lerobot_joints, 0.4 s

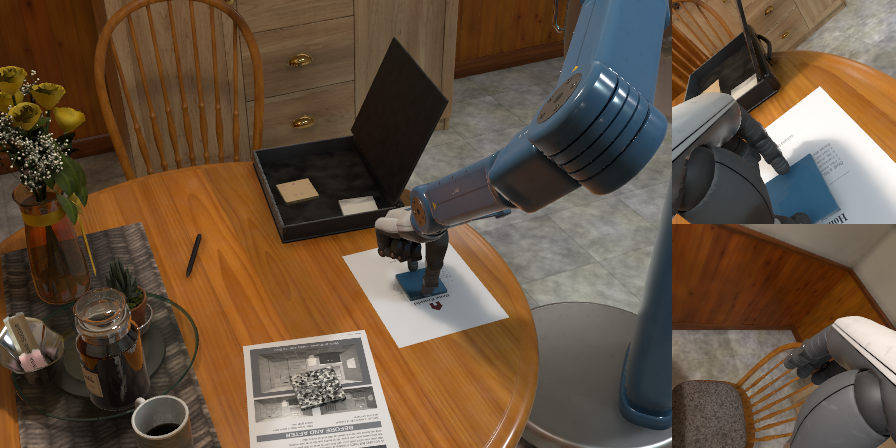R joints 84 17 -59 84 47 -98 52, 861 -10 500, 0 0 -100, 100 0 0, 136, tips 21 -15 175, 30 148 177, 6 149 178, -18 150 173, -40 147 146. L joints 67 97 -122 131 53 -12 -4, 336 391 27, 0 -1 -100, -64 77 -1, 30, tips 22 -31 176, 22 -103 178, 9 -61 96, -14 -58 85, -31 -58 76. Torso joints 438. Camera -16 1580 1022, 33 -75 -58, -92 -39 -2
{"right_j1.pos": 84.1, "right_j2.pos": 16.6, "right_j3.pos": -58.7, "right_j4.pos": 83.8, "right_j5.pos": 47.2, "right_j6.pos": -98.2, "right_j7.pos": 52.2, "right_grip.pos": 100, "right_thumb_x.pos": 21.2, "right_thumb_y.pos": -15.5, "right_thumb_z.pos": 175.3, "right_index_x.pos": 29.9, "right_index_y.pos": 148.4, "right_index_z.pos": 177.0, "right_middle_x.pos": 5.6, "right_middle_y.pos": 149.2, "right_middle_z.pos": 177.9, "right_ring_x.pos": -17.8, "right_ring_y.pos": 149.7, "right_ring_z.pos": 172.7, "right_little_x.pos": -39.9, "right_little_y.pos": 147.0, "right_little_z.pos": 145.9, "left_j1.pos": 67.3, "left_j2.pos": 96.7, "left_j3.pos": -121.9, "left_j4.pos": 131.1, "left_j5.pos": 52.7, "left_j6.pos": -12.5, "left_j7.pos": -4.1, "left_grip.pos": 22, "left_thumb_x.pos": 21.6, "left_thumb_y.pos": -31.4, "left_thumb_z.pos": 176.2, "left_index_x.pos": 21.9, "left_index_y.pos": -103.4, "left_index_z.pos": 177.9, "left_middle_x.pos": 8.9, "left_middle_y.pos": -61.5, "left_middle_z.pos": 95.7, "left_ring_x.pos": -13.9, "left_ring_y.pos": -58.4, "left_ring_z.pos": 85.2, "left_little_x.pos": -30.6, "left_little_y.pos": -57.9, "left_little_z.pos": 75.9, "t1.pos": 437.7}

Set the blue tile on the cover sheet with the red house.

{"right_j1.pos": 84.2, "right_j2.pos": 16.6, "right_j3.pos": -58.6, "right_j4.pos": 83.8, "right_j5.pos": 47.2, "right_j6.pos": -98.2, "right_j7.pos": 52.2, "right_grip.pos": 100, "right_thumb_x.pos": 21.2, "right_thumb_y.pos": -15.5, "right_thumb_z.pos": 175.3, "right_index_x.pos": 29.9, "right_index_y.pos": 148.4, "right_index_z.pos": 177.0, "right_middle_x.pos": 5.6, "right_middle_y.pos": 149.1, "right_middle_z.pos": 178.0, "right_ring_x.pos": -17.8, "right_ring_y.pos": 149.7, "right_ring_z.pos": 172.7, "right_little_x.pos": -39.9, "right_little_y.pos": 147.0, "right_little_z.pos": 145.9, "left_j1.pos": 67.1, "left_j2.pos": 96.7, "left_j3.pos": -121.9, "left_j4.pos": 131.0, "left_j5.pos": 52.8, "left_j6.pos": -12.0, "left_j7.pos": -4.2, "left_grip.pos": 43, "left_thumb_x.pos": 21.3, "left_thumb_y.pos": -11.5, "left_thumb_z.pos": 176.5, "left_index_x.pos": 21.4, "left_index_y.pos": -120.9, "left_index_z.pos": 178.1, "left_middle_x.pos": 8.9, "left_middle_y.pos": -61.6, "left_middle_z.pos": 105.7, "left_ring_x.pos": -13.9, "left_ring_y.pos": -57.2, "left_ring_z.pos": 93.3, "left_little_x.pos": -30.1, "left_little_y.pos": -55.1, "left_little_z.pos": 84.9, "t1.pos": 437.6}
